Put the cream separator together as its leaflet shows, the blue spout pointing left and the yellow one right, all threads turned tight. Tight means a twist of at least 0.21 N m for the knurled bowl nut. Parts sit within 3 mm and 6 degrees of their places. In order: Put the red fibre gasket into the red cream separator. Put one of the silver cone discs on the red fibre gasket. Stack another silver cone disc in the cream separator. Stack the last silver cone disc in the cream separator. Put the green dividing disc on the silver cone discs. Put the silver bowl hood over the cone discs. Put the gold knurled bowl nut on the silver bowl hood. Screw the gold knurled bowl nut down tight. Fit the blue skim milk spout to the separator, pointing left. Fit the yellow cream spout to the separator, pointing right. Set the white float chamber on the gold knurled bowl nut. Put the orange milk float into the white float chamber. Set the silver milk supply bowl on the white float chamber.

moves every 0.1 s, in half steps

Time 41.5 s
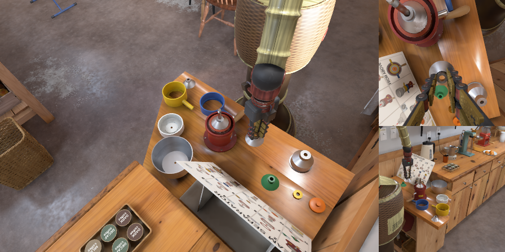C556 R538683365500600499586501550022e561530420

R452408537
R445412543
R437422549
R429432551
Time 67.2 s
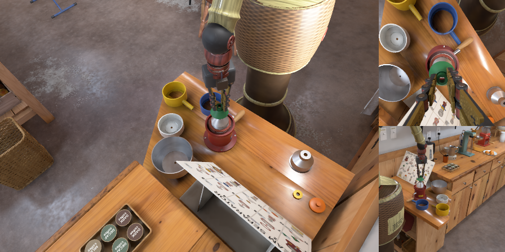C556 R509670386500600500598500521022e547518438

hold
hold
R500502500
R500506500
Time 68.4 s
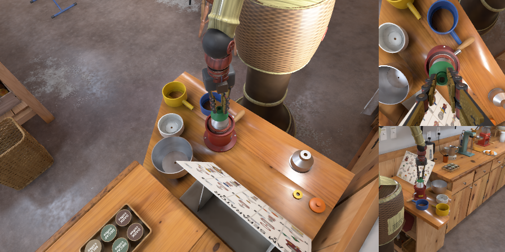C556 R509674386500600500598500521022e546521436

hold
hold
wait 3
R504498502
hold
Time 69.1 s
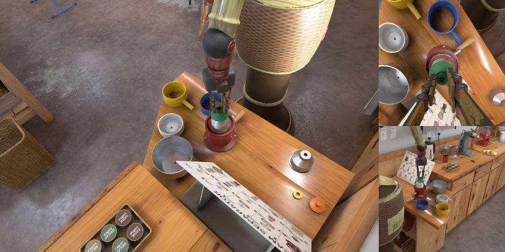C556 R509674386500600500598500521022e546520436

R502496502
hold
hold
R502508502
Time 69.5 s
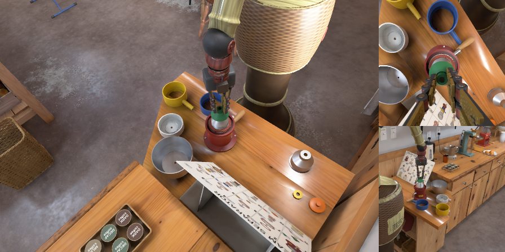C556 R509674386500600500598500521022e546520437

R502520502
R502526502
R500522502
R500516502
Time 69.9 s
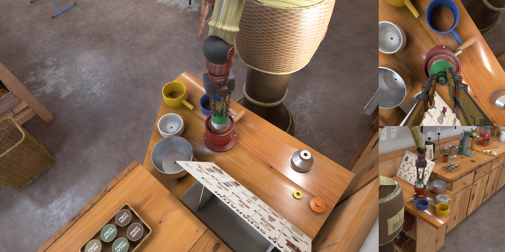C556 R509679386500600500598500521022e545524434

R502508502
hold
hold
hold
R500498502500500500532
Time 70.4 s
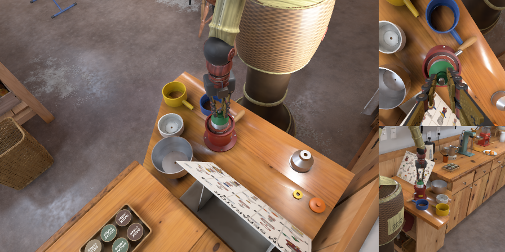C556 R509680386500600500598500521022e544525434

hold
hold
hold
hold
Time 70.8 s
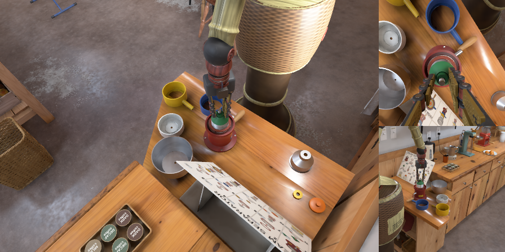C556 R509680386500600500598500521035e544525434

hold
hold
hold
R502492502
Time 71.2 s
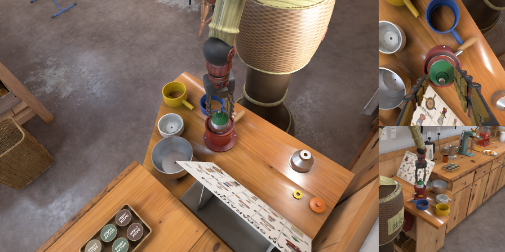C556 R509680386500600500598500521054e544525434

R502474500
R508450498
R534436488
R564442475
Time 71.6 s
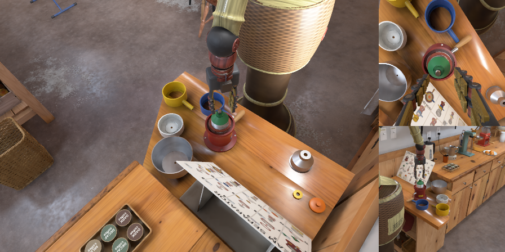C556 R514670384500600500598500521054e548519437

R586468465
R595494457
R597516457
R593526459
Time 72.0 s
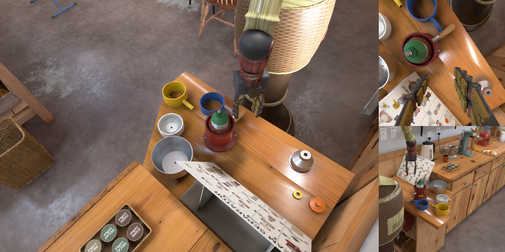C556 R533670375499600501598501521054e559517433

R591532463
R591536463
R591538461
R589542463
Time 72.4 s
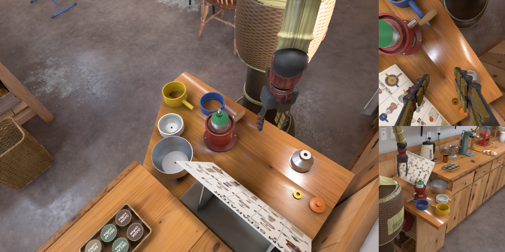C556 R553678366499600501598501521054e569522424

R587544463
R588546465
R586546465
R584546465
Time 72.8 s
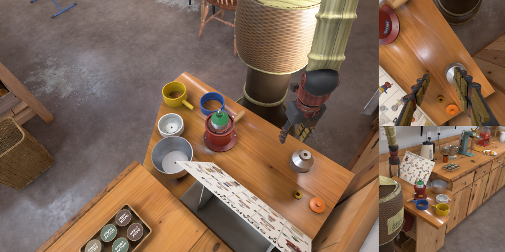C556 R571688358499600501598501521054e579531416

R574542467
R562538473
R546526481
R530516490
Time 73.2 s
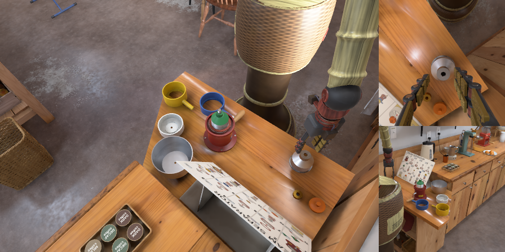C556 R584696353499600501598501521054e587539410

R512506496
hold
hold
R500496502
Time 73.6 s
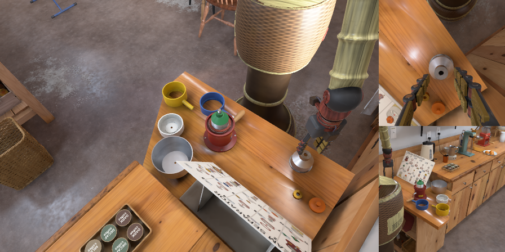C556 R585697352500600500598500521054e588540409

R500500502
R498514502
R496530502
R496538502
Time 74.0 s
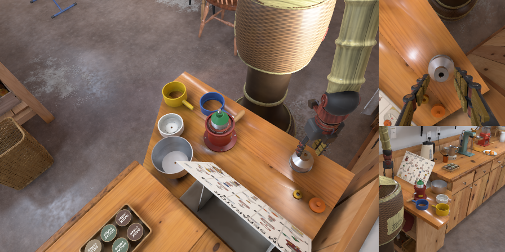C556 R584702352500600500598500521054e587543408

R498536500
R498526500
R498516504
R498504504
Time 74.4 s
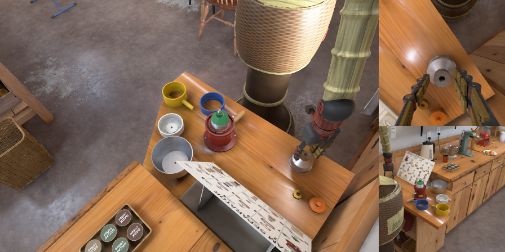C556 R584707352500600500598500521054e587548406

hold
hold
hold
R500498502
R500498502500500500474
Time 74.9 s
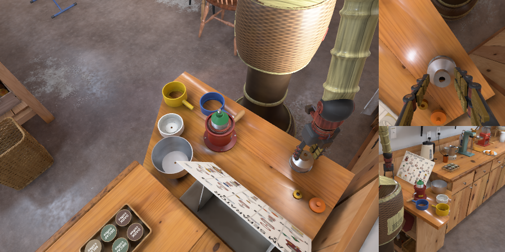C556 R584707352500600500598500521054e587548406

hold
hold
hold
hold
hold
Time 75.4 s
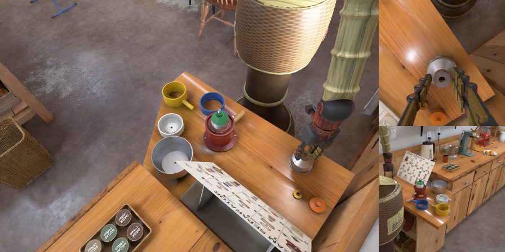C556 R584707352500600500598500521042e587548406

hold
hold
hold
hold
R498492504
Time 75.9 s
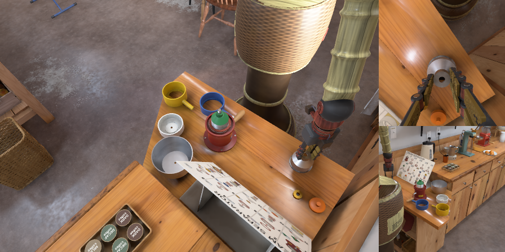C556 R584707352500600500598500521035e587548406

R492472506
R482448510
R462426519
R440416531
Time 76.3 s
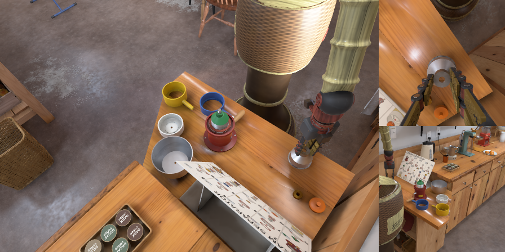C556 R580699354500600500598501521035e585541410

R428412535
R424416535
R422420535
R421422537
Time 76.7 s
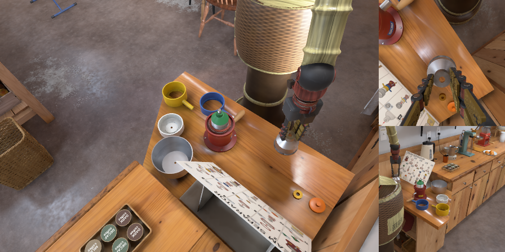C556 R565682361500600500598500521035e576526419

R419424539
R419426539
R415428539
R413430541
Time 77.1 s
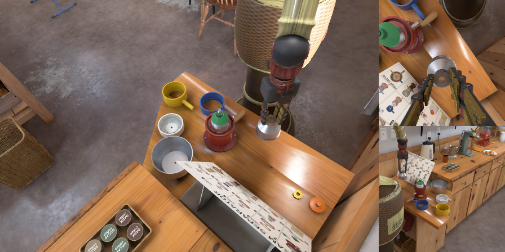C556 R548667369500600500598500521035e568516430

R411436541
R409442543
R405448543
R403458545
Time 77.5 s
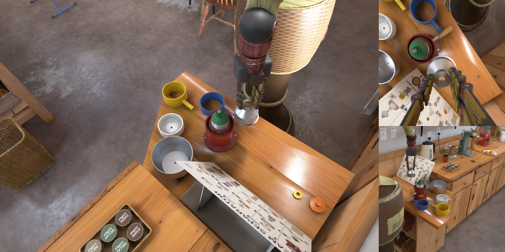C556 R529655377500600500598500521035e561509440

R403488547
R409518543
R436548531
R466562516
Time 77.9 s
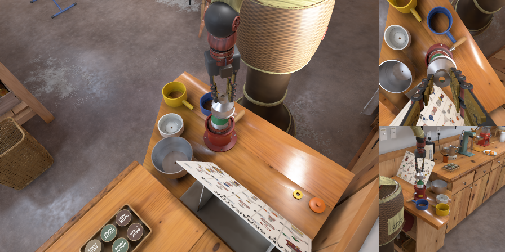C556 R511658385501600500598499521035e551511442

R490558506
R500538500
R504516502
R504504504
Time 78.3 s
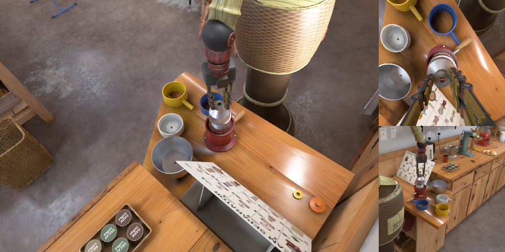C556 R509668386500600501598500521035e548517439

hold
hold
hold
R500502500
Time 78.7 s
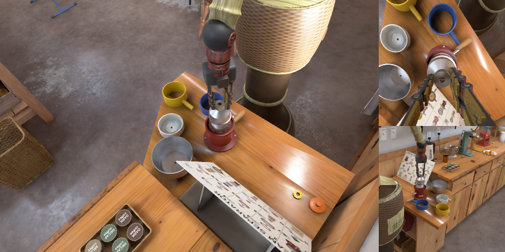C556 R510668386500600500598500521035e548517439

R500504500
R500506502
R500506502
R502508502
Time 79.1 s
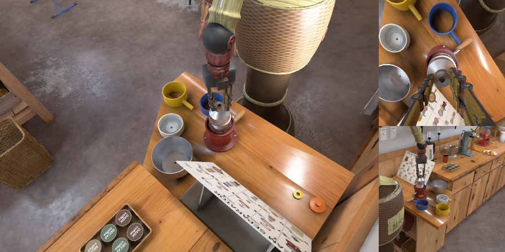C556 R509670386500600500598500521035e547518438

R502506502
R500506502
R500506500
R500508500
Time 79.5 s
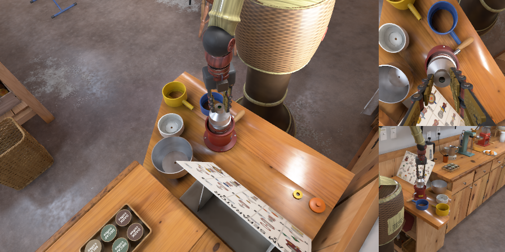C556 R509672386500600500598500521035e547520437

R502508502
R502506504
R502506502
R500506502
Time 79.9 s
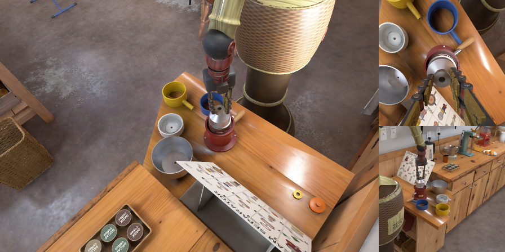C556 R509674386500600500598500521035e546521436

R502506502
R502506502
R502508502
R500508502
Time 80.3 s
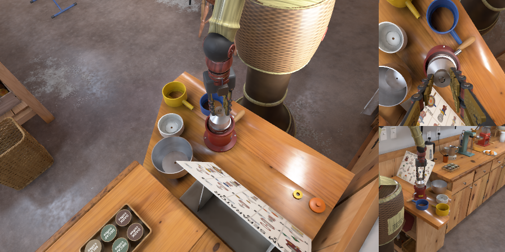C556 R509677386500600500598500521035e545523435

R500506502
R500506502
R502506502
hold
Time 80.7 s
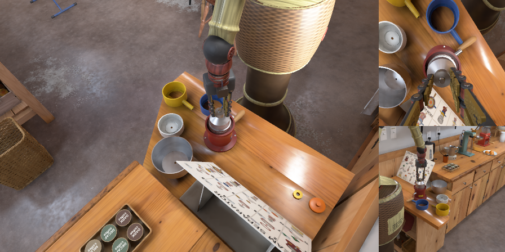C556 R509678386500600500598500521035e545524435

R502496502
hold
hold
hold
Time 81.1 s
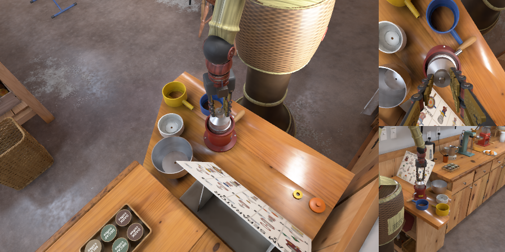C556 R509678386500600500598500521035e545524435

hold
hold
R500496502500500500515
hold
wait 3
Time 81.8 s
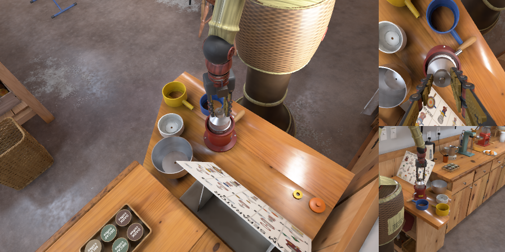C556 R509678386500600500598500521042e545524435

R502498502
hold
hold
R502484502
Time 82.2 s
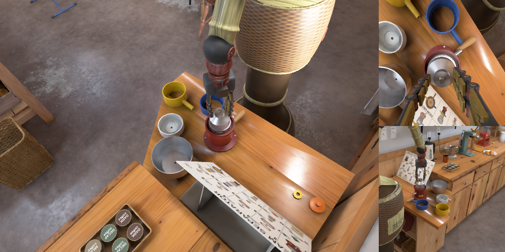C556 R509678386500600500598500521050e545524435

R504460500
R518444484498496500500
R543448461500490500500
R563470439500486500500
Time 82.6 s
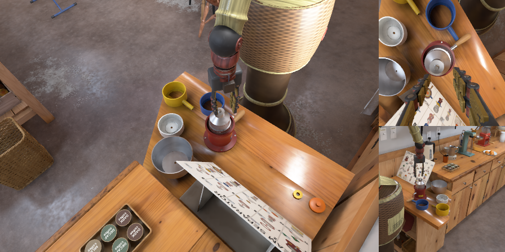C556 R515669380500600500597500525050e550518436

R573500427500484500500
R577526427500484498500
R575538429500484498500
R571542431500484500500
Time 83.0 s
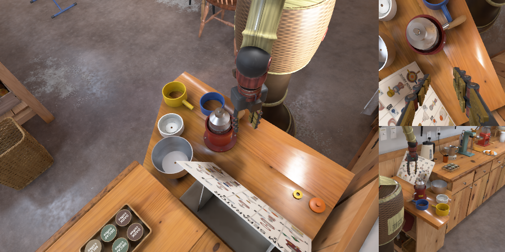C556 R531674364500600501593500537050e557523426

R569546433498484500500
R569548435498484498500
R567550437498484498500
R567554437498486500500
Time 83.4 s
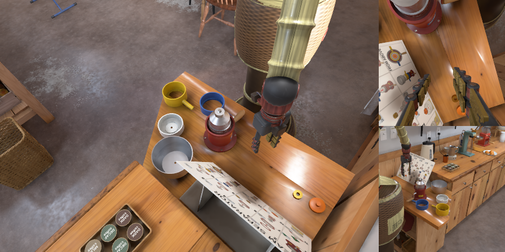C556 R545685350500600501588500547050e565534415

R565556437498486500500
R565556437496486498500
R565556437496484498500
R565558439498484500500
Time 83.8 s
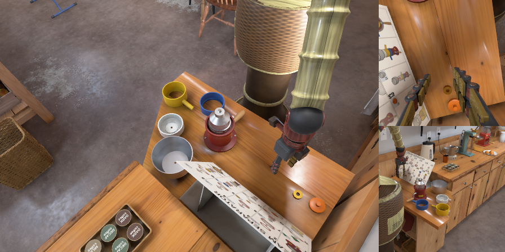C556 R560698336500600501583500556050e572548405

R563558437498486500500
R557556443498488498500
R549550451496488498500
R540538463496490500500
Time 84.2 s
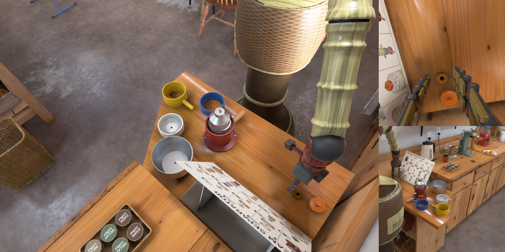C556 R572710324500600501577499564050e580564398

R528524474496494500500
R516512486
hold
hold
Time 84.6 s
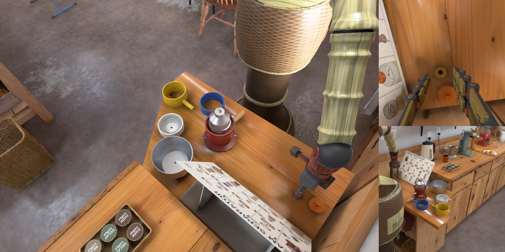C556 R575712321500600500576500565050e582569396

R498496502
hold
R500498502500498500500
R498500502
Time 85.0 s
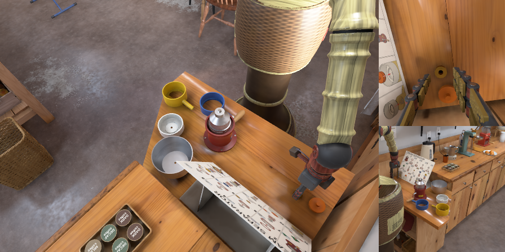C556 R575713321500600500576500565050e582569396

R496512502500500500500
R494526502
R496532502
R498530502
